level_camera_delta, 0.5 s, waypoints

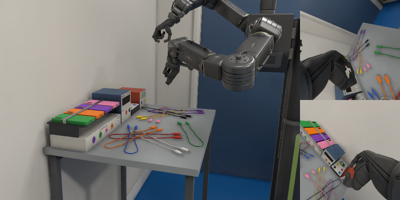R 58 65 1418, 0 100 1, -99 0 11, 9, tips 14 24 91, 15 55 92, 5 37 63, -9 34 56, -18 33 50. L 78 229 1216, -40 91 12, -28 0 -96, 6, tips 15 -26 91, 15 -52 92, 5 -37 62, -8 -34 55, -18 -33 50. Base. Camera 1255, 0 24 97, 100 -1 0

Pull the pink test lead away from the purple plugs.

R517664582499424502499t500500500i500500500m500501500r500501499l500500500 L500500501500500500499t500500500i500500500m500500500r500500500l501500500 B500500500
